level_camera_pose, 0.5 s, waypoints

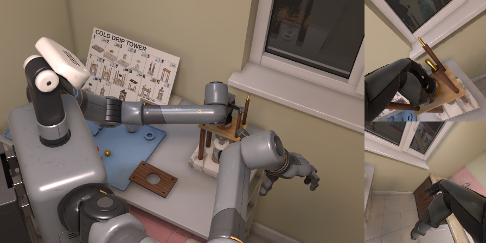R 285 977 733, 0 100 0, 92 0 40, 96, tips 17 -13 122, 29 106 123, 6 107 125, -18 107 121. L 194 1260 1236, 0 100 -1, -34 -1 -94, 43, tips 17 -16 124, 26 -76 124, 6 -75 124, -14 -43 56. Base. Camera 2315, 2 72 69, 100 -3 0
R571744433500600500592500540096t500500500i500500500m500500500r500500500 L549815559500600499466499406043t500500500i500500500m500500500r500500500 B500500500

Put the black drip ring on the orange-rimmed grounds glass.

L549817560499600501468500405029t503473494i499514497m500514496
